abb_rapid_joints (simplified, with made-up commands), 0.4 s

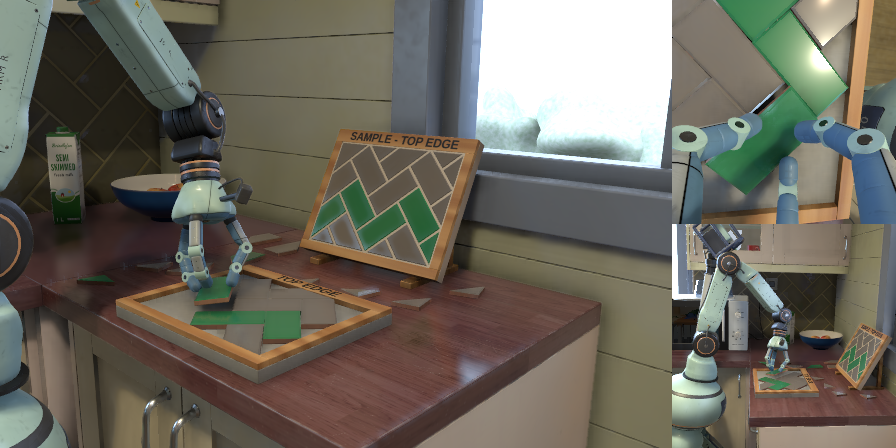R joints -7 1 130 -24 54 -133, 281 -43 62, -15 -32 -93, -91 41 0, 36, tips 0 -30 146, 16 10 143, -23 18 146. Torso joints 232. Base. Camera -263 -803 359, 71 66 -22, 68 -73 1
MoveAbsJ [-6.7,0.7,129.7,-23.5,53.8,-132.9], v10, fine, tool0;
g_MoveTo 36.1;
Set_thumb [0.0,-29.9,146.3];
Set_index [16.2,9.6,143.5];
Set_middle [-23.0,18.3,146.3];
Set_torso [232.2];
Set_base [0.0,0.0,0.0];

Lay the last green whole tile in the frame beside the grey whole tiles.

MoveAbsJ [-6.4,2.0,130.8,-24.0,51.0,-131.8], v40, fine, tool0;
g_MoveTo 21.5;
Set_thumb [0.0,-22.4,143.8];
Set_index [16.0,9.4,142.8];
Set_middle [-16.2,9.6,143.2];
Set_base [0.2,0.1,0.0];
